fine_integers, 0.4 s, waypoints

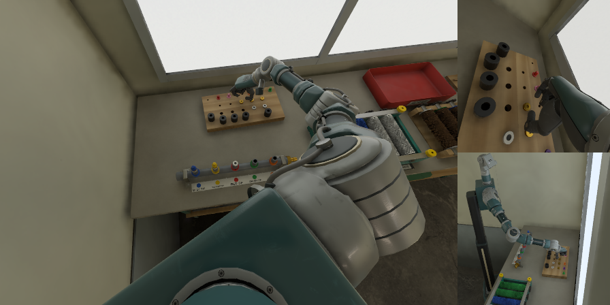R 557 -428 61, 1 -1 -100, 81 58 0, 19, tips 17 23 107, 17 70 107, 7 44 74, -10 40 66, -22 39 60. Base. Head -34 66. Camera 103 -40 754, 33 -23 -91, -57 -82 0
55686,-42765,6107,14317,27816,-64,1862,1655,2344,10662,1720,7023,10729,655,4389,7387,-976,4049,6567,-2159,3932,5986,0,0,0,-6018,11509

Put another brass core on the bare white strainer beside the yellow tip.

55950,-42829,2410,14436,27735,-112,1863,1653,2344,10661,1708,6998,10714,656,4390,7397,-981,4052,6504,-2142,3933,6000,-18,0,-2,-6018,11509
